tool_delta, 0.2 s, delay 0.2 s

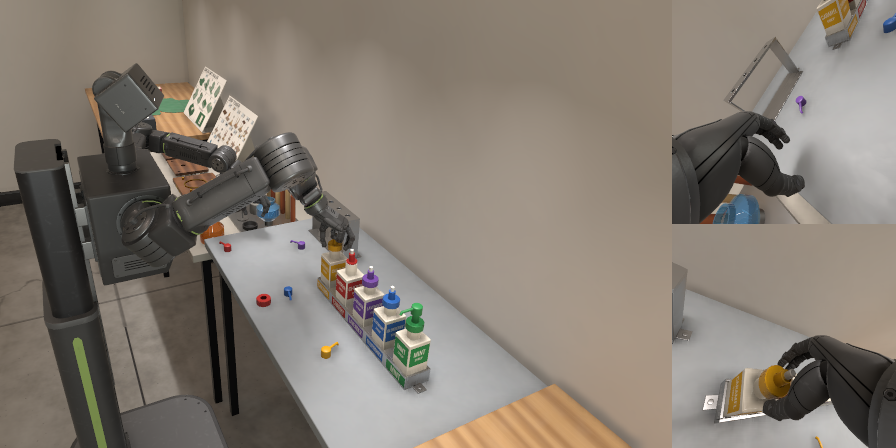R 25 673 1197, 0 100 -1, 99 0 -11, 45, tips 12 10 105, 20 67 105, 5 67 106, -8 34 49, -18 34 45. L -240 740 1511, 0 100 0, -100 0 3, 45, tips 12 -11 104, 20 -68 105, 5 -68 106, -8 -34 55, -18 -33 50. Base. Camera 829, 2 45 89, 100 -4 0

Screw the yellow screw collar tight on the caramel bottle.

R500502500500500391501t500500500i500501500m500501500r500499504l501499504 L501499500500500500501t500500500i500501500m500500500r500500500l500500500 B500500500
